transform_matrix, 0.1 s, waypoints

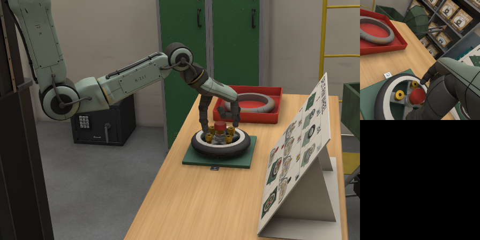R 432 356 92, 0 0 -100, 77 63 0, 50, tips 17 9 149, 19 102 150, 8 53 89, -13 48 79. Camera 1048 -1081 804, -42 81 -41, 89 45 -5
matrix: -0.634 0.773 -0.001 0.432 0.773 0.634 -0.002 0.356 -0.001 -0.001 -1.000 0.092; gripper: 0.050; thumb: 0.017 0.009 0.149; index: 0.019 0.102 0.150; middle: 0.008 0.053 0.089; ring: -0.013 0.048 0.079

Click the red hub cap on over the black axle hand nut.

matrix: -0.638 0.770 0.001 0.432 0.770 0.638 0.003 0.355 0.001 0.002 -1.000 0.097; gripper: 0.041; thumb: 0.018 0.016 0.149; index: 0.020 0.091 0.150
